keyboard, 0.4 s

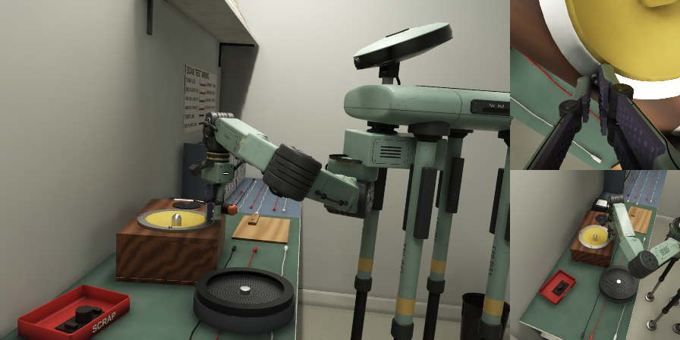R -91 309 1161, 0 100 -1, -61 1 80, 7. Base. Camera 462, 1 15 99, 100 -7 0

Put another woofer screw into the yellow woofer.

> d1 s6 e48 x2
